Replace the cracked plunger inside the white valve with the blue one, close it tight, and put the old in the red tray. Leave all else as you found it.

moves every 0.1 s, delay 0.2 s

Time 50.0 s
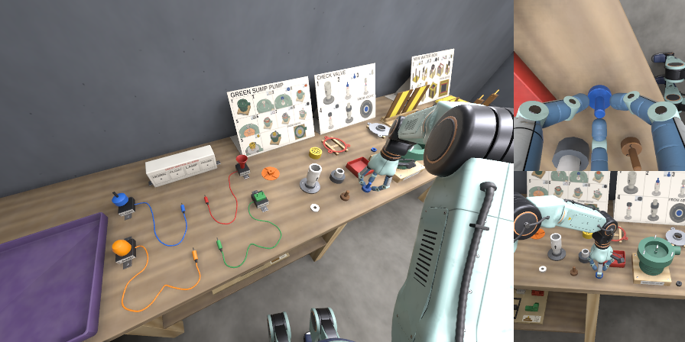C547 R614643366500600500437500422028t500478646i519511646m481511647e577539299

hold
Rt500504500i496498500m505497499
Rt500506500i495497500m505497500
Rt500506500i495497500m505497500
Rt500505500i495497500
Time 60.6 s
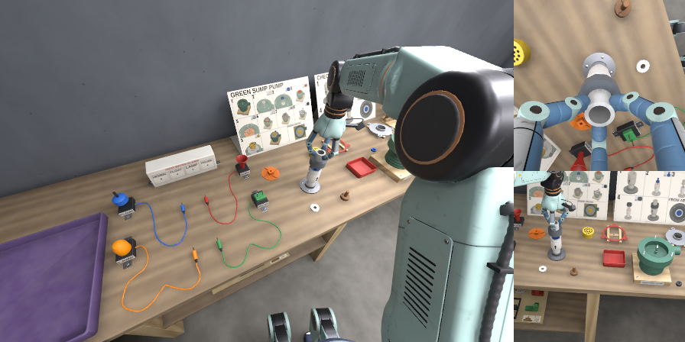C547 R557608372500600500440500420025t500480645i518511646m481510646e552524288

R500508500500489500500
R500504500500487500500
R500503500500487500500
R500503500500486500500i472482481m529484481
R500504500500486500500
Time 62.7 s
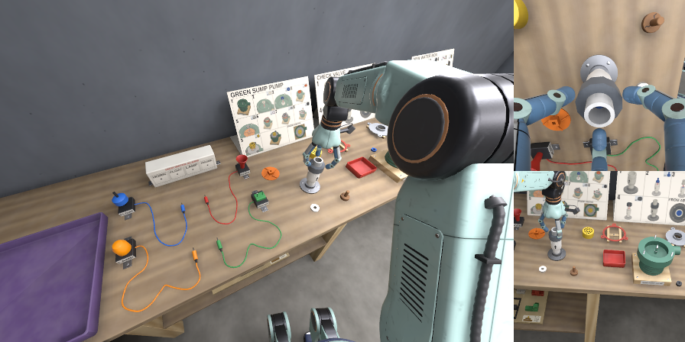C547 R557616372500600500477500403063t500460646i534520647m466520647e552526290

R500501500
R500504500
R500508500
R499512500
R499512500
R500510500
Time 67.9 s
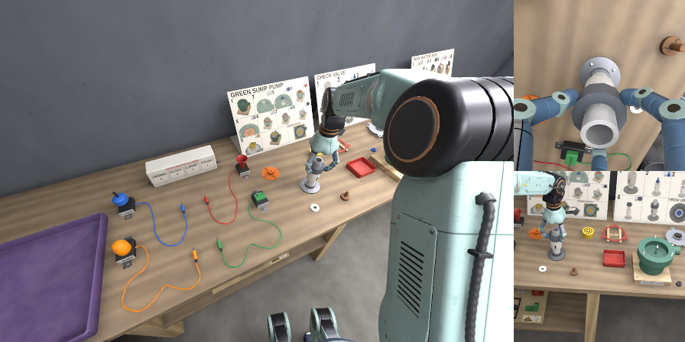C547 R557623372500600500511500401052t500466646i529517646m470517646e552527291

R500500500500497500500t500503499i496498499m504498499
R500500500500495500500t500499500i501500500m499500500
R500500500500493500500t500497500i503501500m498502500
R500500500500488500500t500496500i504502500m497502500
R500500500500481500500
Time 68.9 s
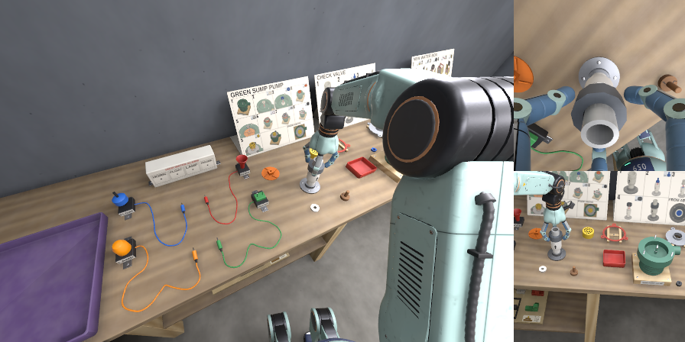C547 R557623372500600500568500427063t500461646i534520646m466520646e552527291

R500500500500447500500
R500500500500448500500
R500500500500448500500
R500500500500448500500
R500500500499447500500
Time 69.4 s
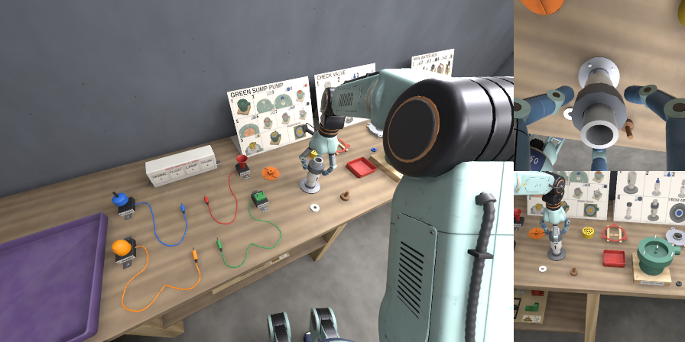C547 R557623372500600500599500516063t500460646i534520646m466520646e552527291

R500500500499448500500
R500500501500448500500
R500500500500448500500
R500500500500448500500
R500500500500447500500
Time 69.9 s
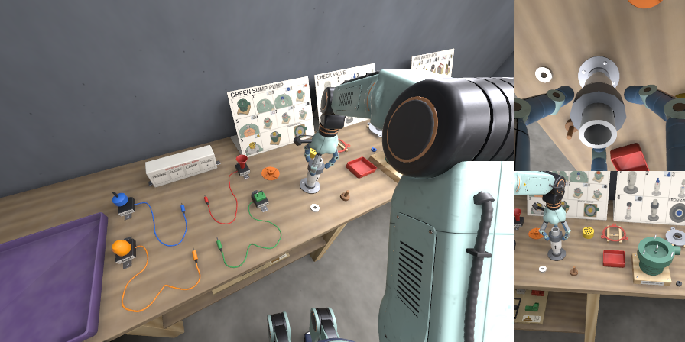C547 R557623372500600500542500591063t500460646i534520646m466520646e552527291

R500500500500447500500
R500500500500447500500
R500500500500448500500
R500500500500447500500
R500500500500448500500
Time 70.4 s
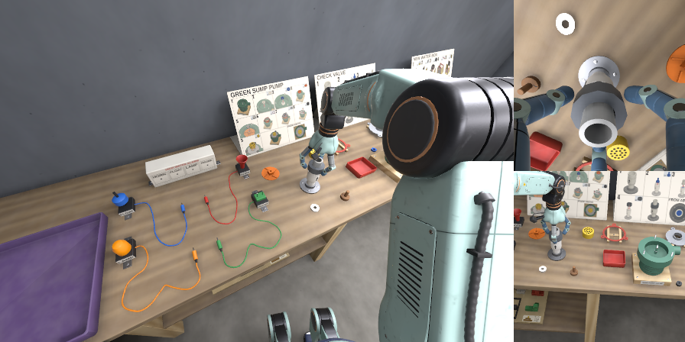C547 R557623372500600500446500584063t500460646i534520646m466520646e552527291

R500500500500448500500
R500500500500449500500
R500500500500457500500
R500500500500469500500
R500500500500484500500
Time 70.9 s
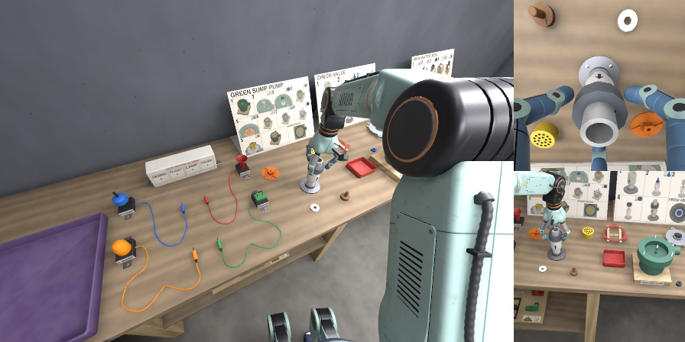C547 R557623372500600500400500505063t500460646i534520646m466520646e552527292

hold
hold
Rt500504500i496498500m504498500
hold
Rt500504500i496498500m504498500
R500500500500501500500t500504500i496498500m504498500
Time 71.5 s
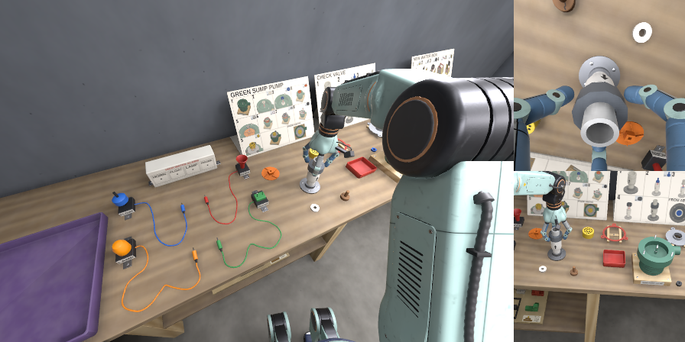C547 R557623372500600500401500484062t500461646i534520646m466519646e552527292

R500500500500503500500t500502500i496498499m504498499
R500500500500506500500t500510497i486492495m514492495
R500500500500512500500t500517494i477487490m522487490
R500500500500520500500t500518494i476487490m522487490
R500499500500534500500t500516495i478488491m520488492
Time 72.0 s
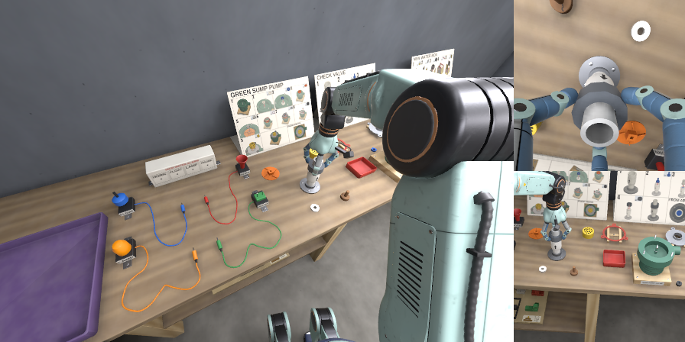C547 R557623372500600500401500488054t500465646i531518646m470517646e552527292

R500499500500546500500t500515495i479489492
R500500500500551500500t500514496m519489493
R500500500500552500500i480489493m518489493
R500499500500552500500i481490493
R500499500500552500500t500514496
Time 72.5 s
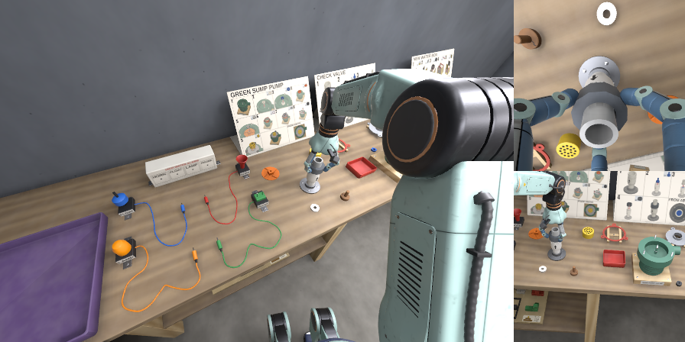C547 R557623372500600500416500553052t500466646i530517646m471517646e552527292

R500500500500553500500
R500500500500553500500t500513496m517490494
R500499500500554500500
R500499500500553500500
R500500501500553500500
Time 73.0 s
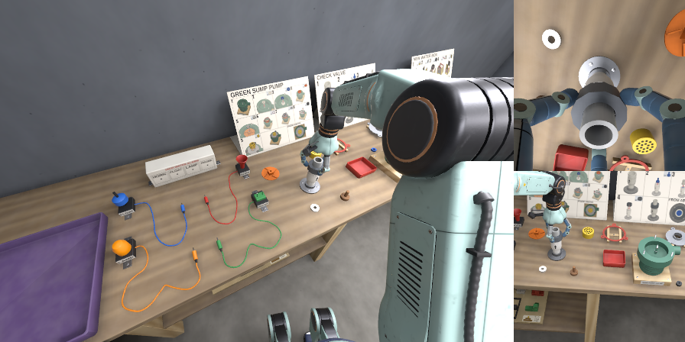C547 R557623372500600500497500600052t500466646i530517646m471516646e552527292

R500500501500552500500i482491494
R500500500501552500500
R500500500501552500500
R500500500500553500500i484491494m518492494
R500500501500553500500
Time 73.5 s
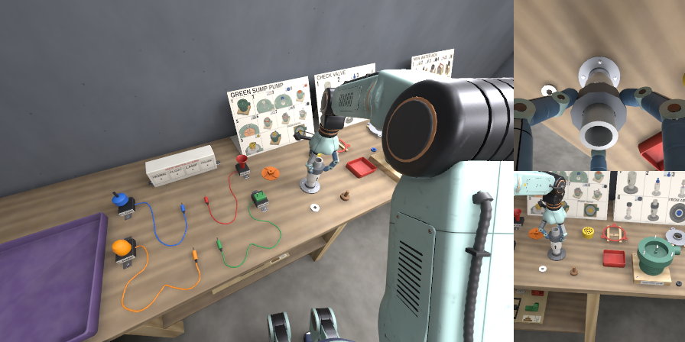C547 R557623372500600500582500557052t500465646i529517646m470516646e552527292

R500500501500553500500
R500500501500553500500m517491494
R500500501500553500500
R500500501500554500500
R500500501500552500500
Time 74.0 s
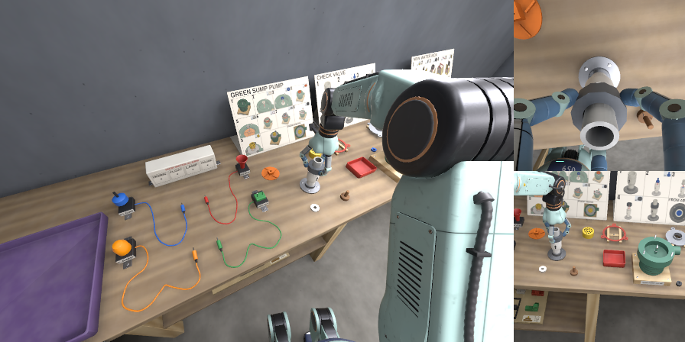C547 R557624372500600500593500464052t500466646i529517646m470517646e552527292

R500500501500550500500
R500500501500543500500
R500500501500532500500
R500499501500517499500
hold
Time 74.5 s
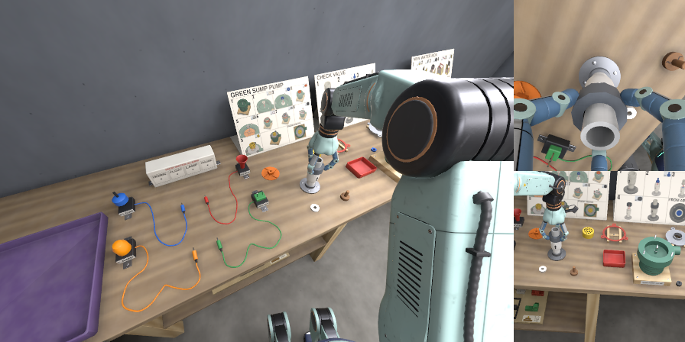C547 R557624372500600500526500403052t500466646i529518646m470517646e552527292

hold
hold
R501500500500498500500t500506499i492494498m509495498
R501500500500497500500t500501500i499500500m501500500
R500499500500496500500t500498500i502501500m498501500
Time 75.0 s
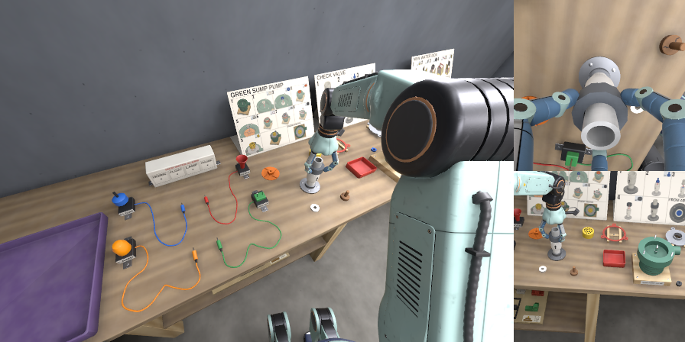C547 R557624372500600500511500401052t500466646i530518646m470517646e552528292

R500500501500493500500t500496500i504502500m497502500
R500500500500488500500m498502500
R500500500500481500500
R500500500500467500500m499501500
R500500500500455500500t500498500i501500500m498501500
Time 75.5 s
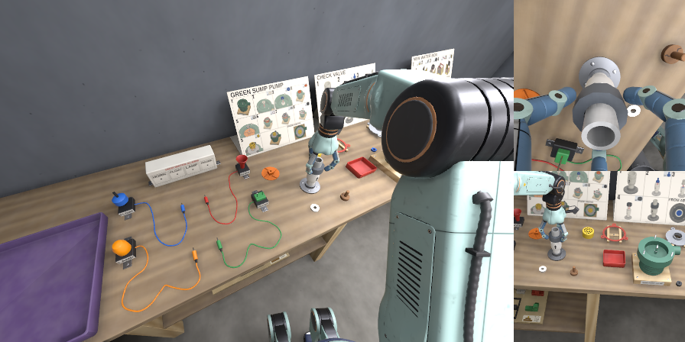C547 R557623372500600500526500403060t500462646i533520646m467519646e552527292

R500500500500449500500i501500500
R500500500500447500500
R500500500500448500500
R500500500500448500500i501500500
R500500500500448500500
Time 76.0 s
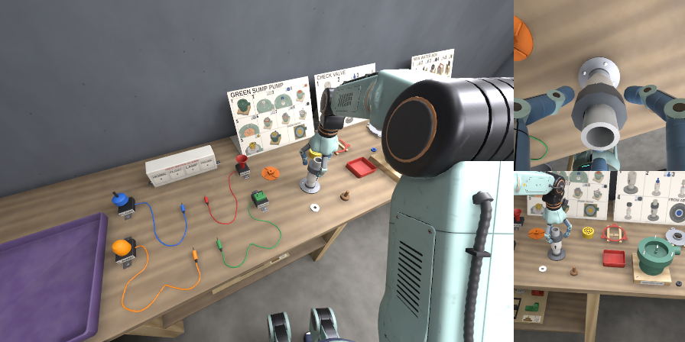C547 R557623372500600500591500458063t500460646i534520646m465520646e552527292

R501500500500447500500
R501500500500448500500
R500500500500447500500
R500500500499448500500
R500500500499448500500
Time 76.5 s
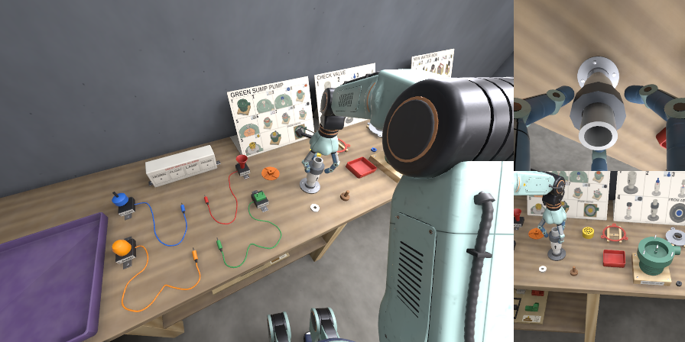C547 R557624372500600501585499553064t500460646i535520646m465520646e552527291

R500500500500448500500
R500500500500448500500
R500500500500447500500
R500500500500448500500
R500500500500448500500
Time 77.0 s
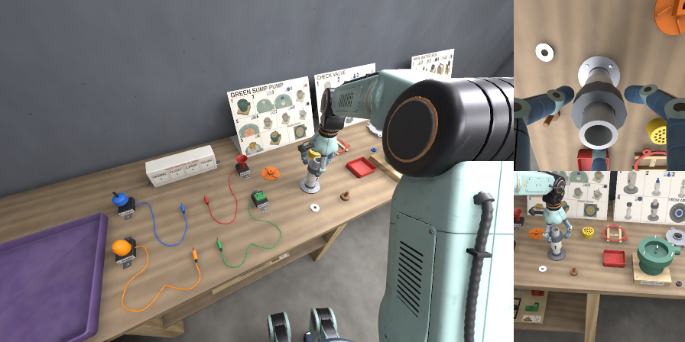C547 R557623372500600500502500600064t500460646i535520646m465520646e552527292

R500500500500447500500
R500500500500448500500
R499500500500447500500
R499500500500448500500
R500500500500450500500
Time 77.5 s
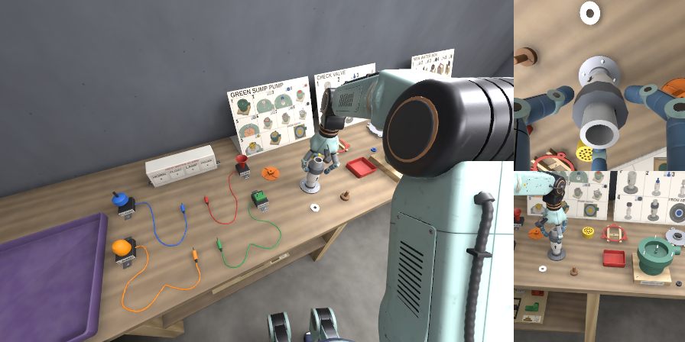C547 R557623372500600500418500557064t500460646i535520646m465520646e552527291

R500500500500458499500
R500500500500469499500
R500500500500482500500
hold
hold
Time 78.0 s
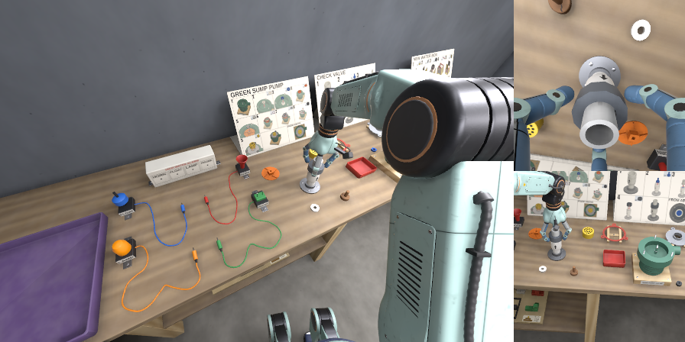C547 R557623372500600500401500485064t500460646i535520646m465520646e552527292

hold
Rt500504500i496498500m504498500
R500500500500501500500
Rt500504500i496498500m504498500
R500500500500501500500t500504500i496498500m504498500
R500500500500503500500t500504499i493496498m506496498
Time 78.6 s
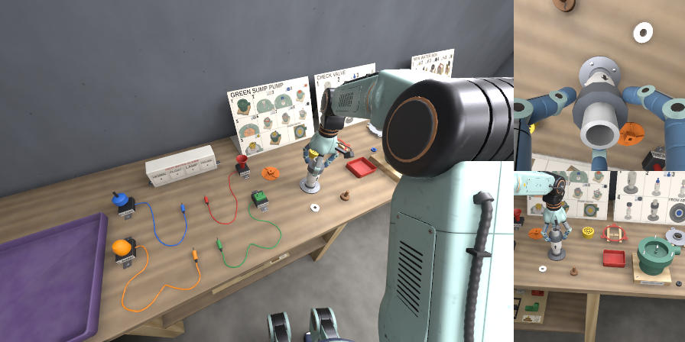C547 R557624372500600500401500484058t500463646i532518646m468518646e552527292

R500500500500506500500t500512496i483490494m517490494
R500500500500512500500t500520493i474485488m525485488
R500500500500520500500t500518494i476487490m523487490
R500500500500534500500t500516495i477488491m521488491
R500500500500546500500t500515495i479489492m519488492
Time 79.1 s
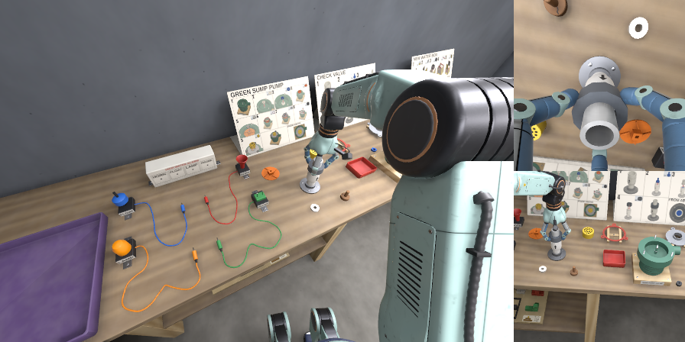C547 R557624372500600500400500498051t500466646i530517646m471517646e552527292

R500500500500552500500t500514496i480490493m518489493
R500500500500552500500
R500500500500552500500t500513496i481491493m517490493
R500500500500552500500m517490494
R500500501500553500500
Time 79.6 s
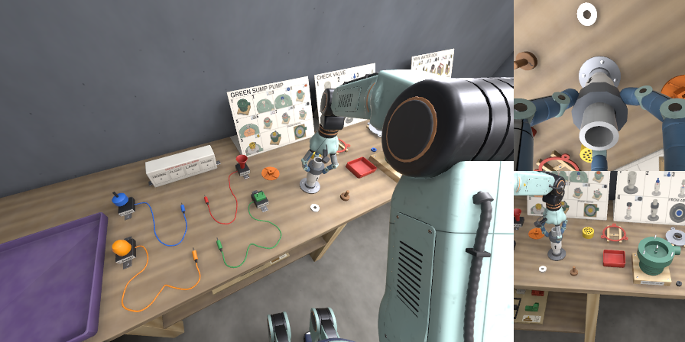C547 R557624372500600500434500575052t500466646i530517646m471517646e552527292

R500500501500552500500
R500500501501553500500
R500500501501552500500
R500500501500552500500
R500500501500553500500i482491494m517491494
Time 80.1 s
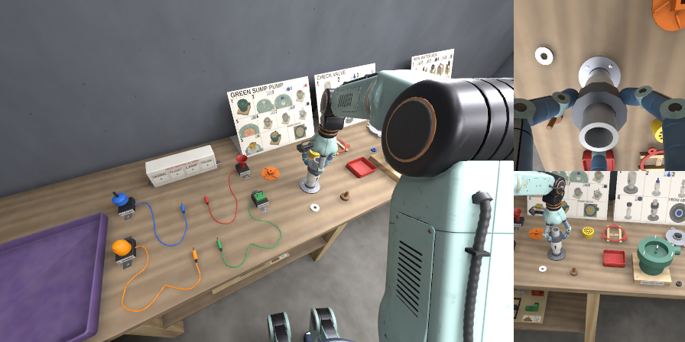C547 R557624372500600500527500596052t500466646i530517646m471516646e552528292

R500500501501552500500
R500500501501553500500
R500500501500554500500
R500500501500552500500
R500500501501552500500t500513496i484491494
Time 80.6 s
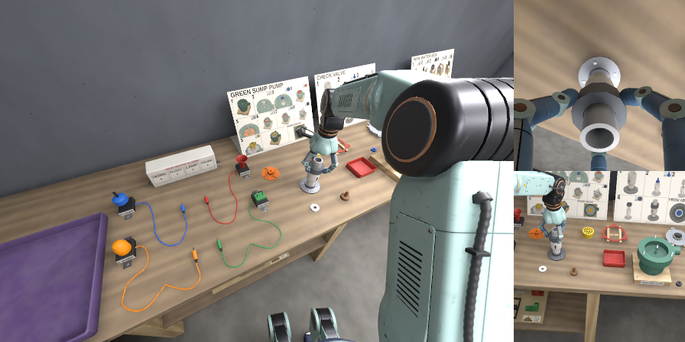C547 R557624372500600500595500530052t500466646i530517646m470516646e552528292

R500500501501552500500
R500500501500552500500t500512496
R500500501500553500500
R500500501500552500500
R500500501500551500500
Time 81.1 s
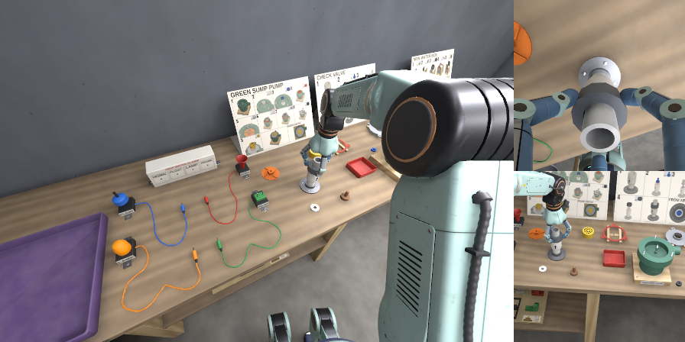C547 R557624372500600500578500437052t500466646i530517646m470517646e552528292

R501500501500543500500
R501500501500531500500
R500500500500518499500
hold
hold
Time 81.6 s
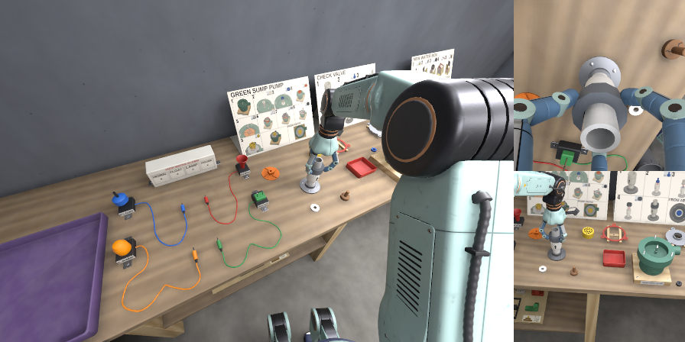C547 R557624372500600500513500401052t500466646i530517646m470517646e553528292

hold
R501500501500499500500t500506498i491495497m509495497
R501500501500497500500t500501500i500500501m501500500
R501500500500495500500t500498500i502501500m498501500
R500500500500493500500t500496500i504501500m497502500
R500500500500489500500
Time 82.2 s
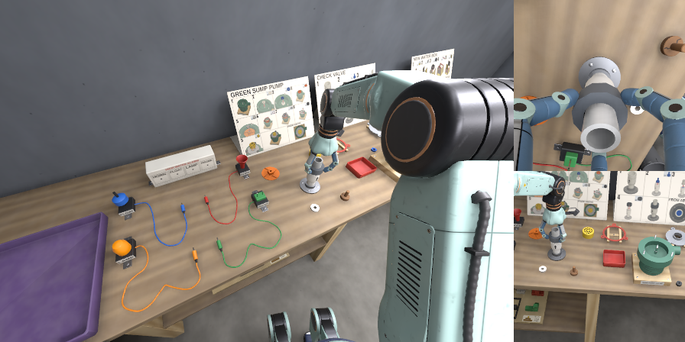C547 R557624372500600500513500401053t500466646i530518646m469517646e552528292

R500500500500482500500
R500500500500468500500t500498500i501501500m499501500
R500500500500455500500i501501500m499501500
R500500500500448500500m499501500
R500500500500447500500t500499501
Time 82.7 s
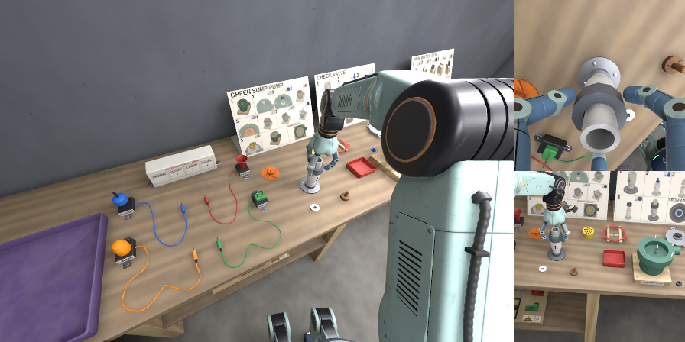C547 R557624372500600500544500410061t500462646i534519646m466519646e552528292

R500500500500448500500t500499501
R500500500500448500500
R500500500500448500500
R500500500500447500500
R500500500500447500500
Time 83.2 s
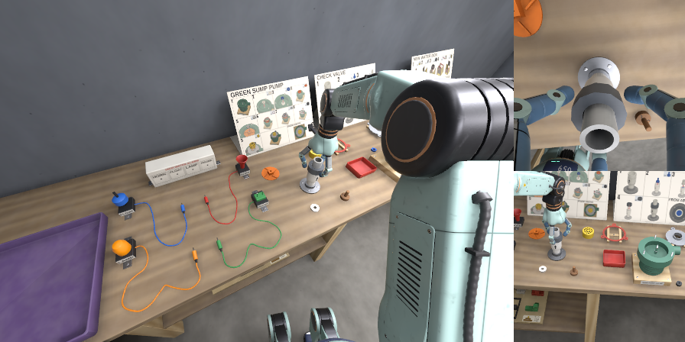C547 R557624372500600500599500486063t500460647i534520646m466520646e552528292

R500500500500448500500
R500500500499448500500
R500500500499448500500
R500500500500448500500
R500500500500448500500
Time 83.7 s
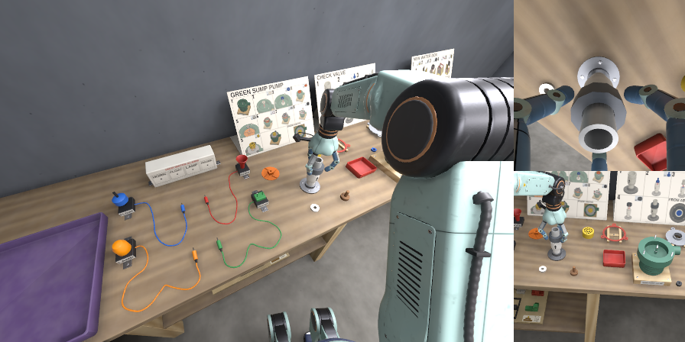C547 R557624372500600500566500575063t500460647i534520646m466520646e552528292

R500500500500448500500
R500500500500447500500
R500500500500448500500
R500500500500448500500
R500500500500448500500
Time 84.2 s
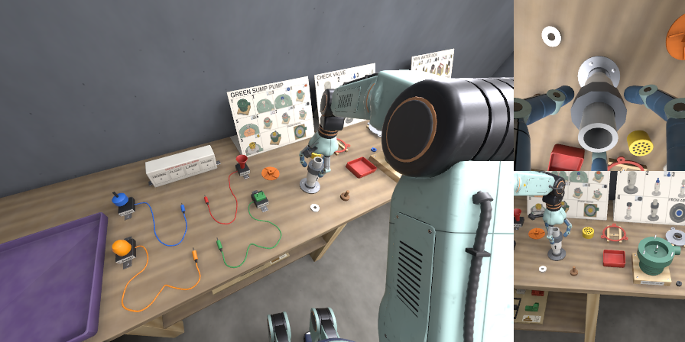C547 R557624372500600500473500596063t500460647i534520646m466520646e552527292

R500500500500447500500
R500500500500447500500
R500500500500449500500
R500500500500458499500
R500500500500469499500
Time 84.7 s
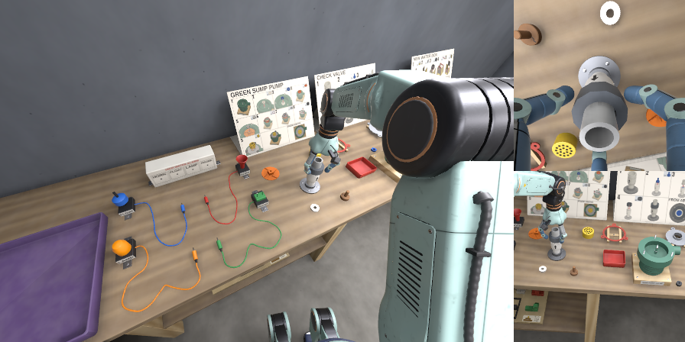C547 R557624372500600500405500531063t500460647i534520646m466520646e552527292

R500500500500483500500
R500500500500494500500
hold
hold
Rt500505500i496498500m504498500
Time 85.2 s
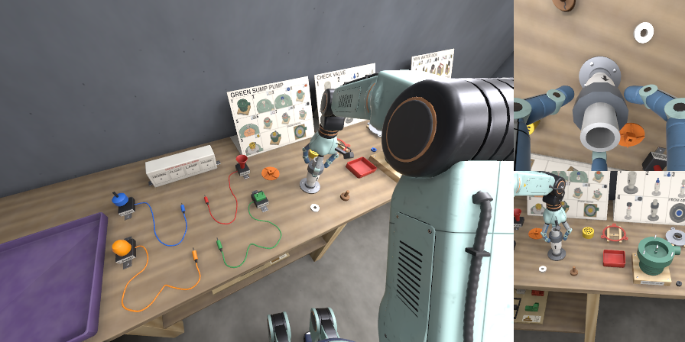C547 R557624372500600500401500483063t500460647i534520646m466520646e552528292

R500500500500501500500
Rt500505500
R500500500500501500500t500505500i500500501m504498500
R500500500500503500500t500501500
R500500500500506500500i499500500m500499500
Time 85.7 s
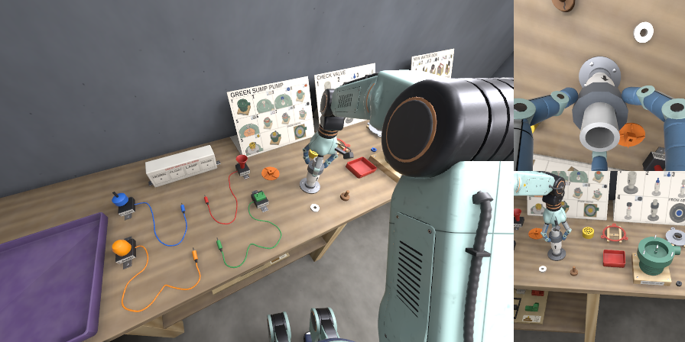C547 R557624372500600500401500484056t500465647i532518646m469518646e552527292

R500500500500512500500t500510497i487493496m511493497
R500500500500520500500t500520493i475486490m522486491
R500500500500534500500t500527489i469482484m530482484
R500500500500548500500t500525490i470483485m529482485
R500500500500554500500t500524490i471483486m527483486
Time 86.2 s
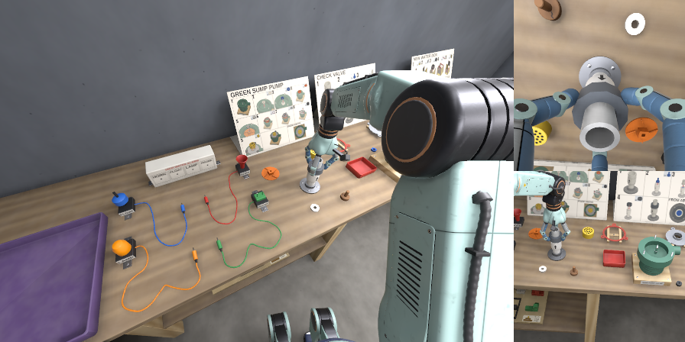C547 R557624372500600500400500509052t500467646i530517646m471517646e552528292

R500500500500555500500t500523491i472484487
R499500500500554501500m526484487
R499500500500554501500
R499500501500555500500
R499500501500554500500
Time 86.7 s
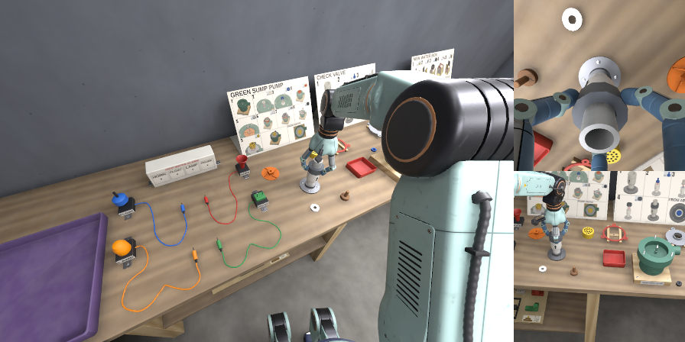C547 R557624372500600500454500589051t500467646i530517646m471517646e552528292

R500500501500554500500t500523491i473485488
R500500501500554500500
R500500501501555500500
R500500501501555500500
R500500501500554500500
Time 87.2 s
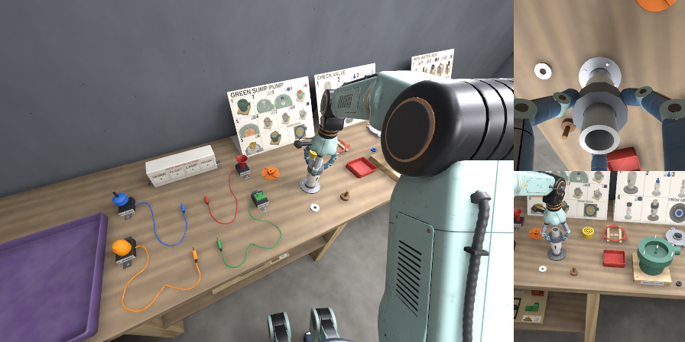C547 R557625372500600499552500585051t500467646i530517646m471516646e552528292

R500500502500555500500
R500500502500554500500
R500500501501554500500i475484488
R500500501501550500500
R501500501500544500500
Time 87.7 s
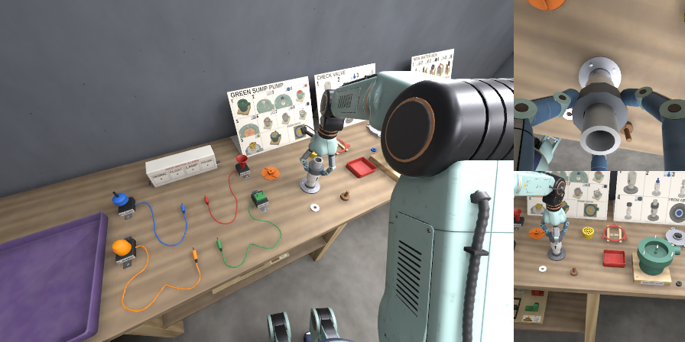C547 R557625372500600500600500500051t500467646i529518646m471516646e552528292

R501500501500536500500
R501499501500530500500m526484487
R501499501500525500500
R501500502500520499500
R501500502500516499500i471487487m523480487
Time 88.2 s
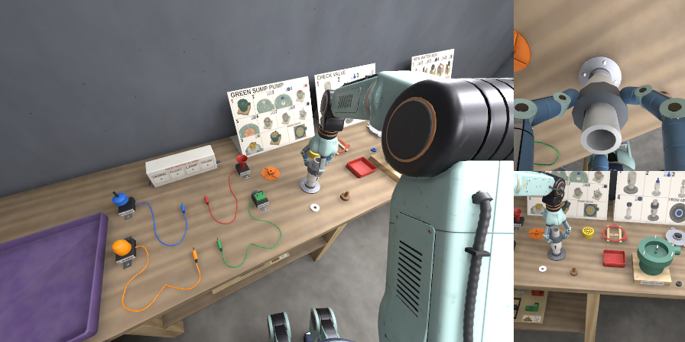C547 R557625372499600500576500435051t500467646i531516646m473518646e553528292

R502499502500514500500
Ri467490487m521476487
R503499502501504500500
Ri466492487m520474487
Rm519473487
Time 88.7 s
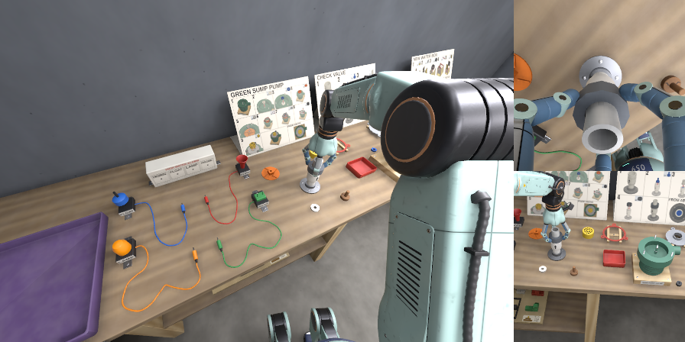C547 R557625372500600500561500421052t500467646i534513646m475521645e552528292

Rt500518494i476490491m518481490
Rt500506498i491498498m506493498
Rt500499500i501500500m499501500
Rt500497500i503502500m497502500
Rt500496500i505503500m497502500
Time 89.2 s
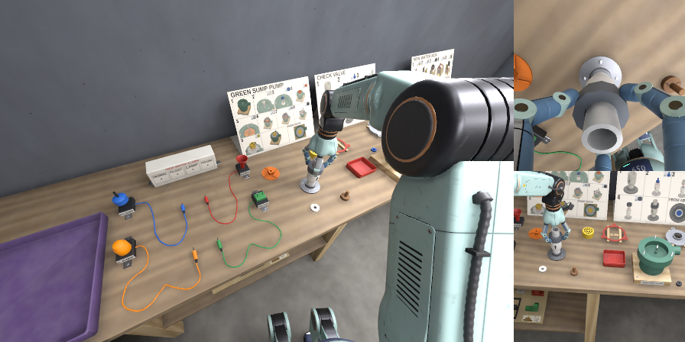C547 R557625372500600500561500421053t500466646i534513646m474522646e552527292

Rt500495500i503505500m494500500
Rt500495500i500504500m494499500
Rt500497500i499504500m494497500
Rm497498500
hold
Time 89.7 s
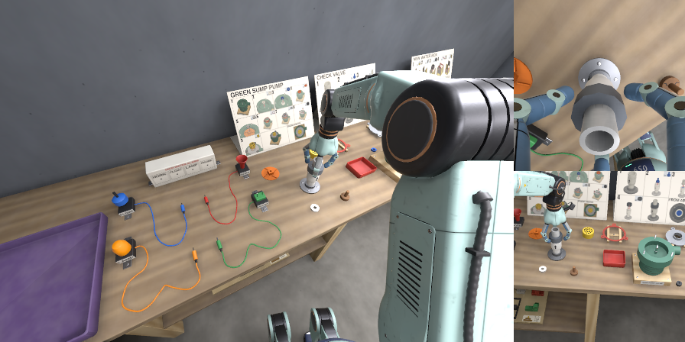C547 R557625372500600500560500420065t500459646i537518646m466523646e552528292

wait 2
R500497500m500499500
R500484500
R500469499
R505457496501497499500
R512454490503491498500
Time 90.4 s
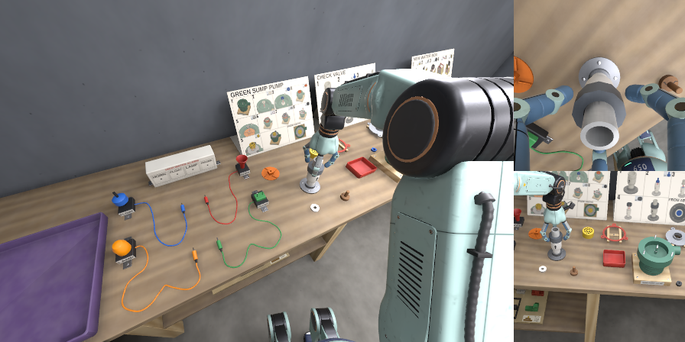C547 R557622372500600500560500420066t500459646i536520646m464521646e552527291

R526469479509477495500
R539489469515464491500
R544502465516458486500
R540511468515460482500
R534526474515463479500
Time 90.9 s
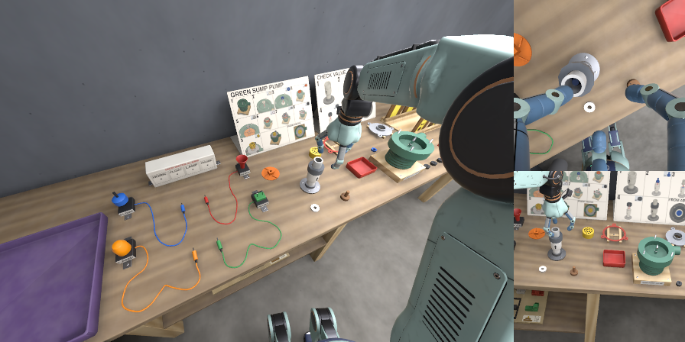C547 R568605364505599515582504443066t500459646i536520646m464520646e553515273

R527539478515466479500
R518546485512473482500
R510547492509479485500
R505538497507486489500
R503527498505491492500
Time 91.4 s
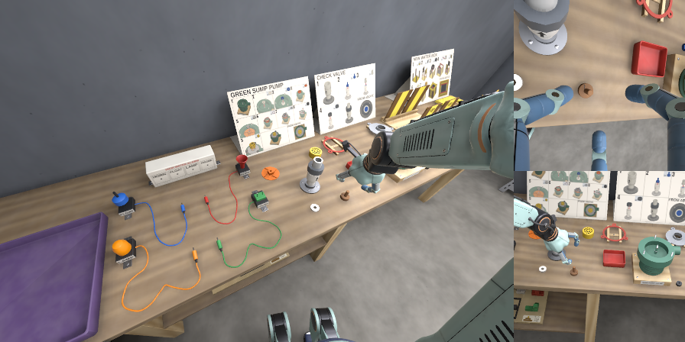C547 R584617352517587545598481499066t500459646i536520646m464520646e553509259

R502514498502495496500
hold
hold
hold
R502510505t500511500i490495500m510495500
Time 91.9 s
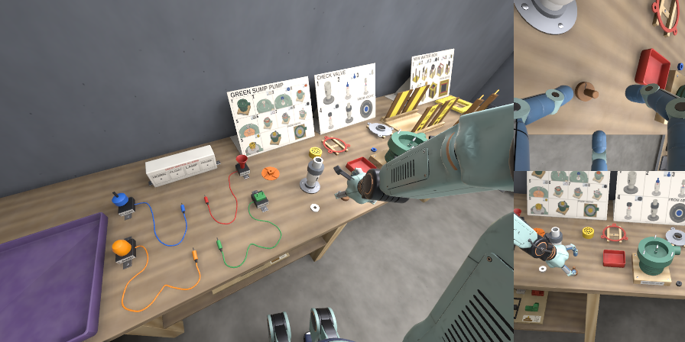C547 R586632350520580556592465516066t500459646i536520646m464520646e555512266

R504520509
R505522510t500511500i490495500m510495500
R504518509t500502499i496498499m504498499
R502517507t500502500i497499500m502498500
R501515506t500502499i497499499m503498499
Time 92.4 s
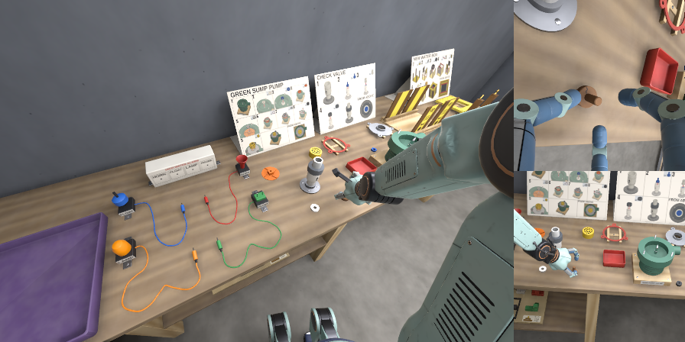C547 R588638353520580556592465516046t500469646i527516646m473516646e557515273

R501509504t500502501i499500501m501499501
Rt500502500i497498500m503498500
R500500500t500498501i502501501m499501501
Rt500499500i501500500
Rt500504500i497498500m503498500
